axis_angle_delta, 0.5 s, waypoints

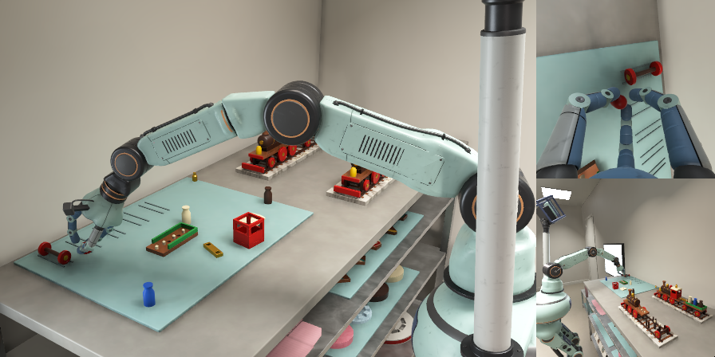R 754 272 62, 52 20 -83, 70 -66 27, 19, tips 0 -18 147, 13 7 145, -16 11 147. Base. Camera -183 981 683, 50 -78 -39, -84 -54 1

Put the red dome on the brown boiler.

position: -7.3 -17.3 3.5; rotation: -0.13 0.46 -0.88 19.5; gripper: 0.4; thumb: 0.0 0.3 -0.1; index: 0.0 0.0 0.0; middle: 0.3 -0.4 -0.1
base: 0.0 0.0 0.0
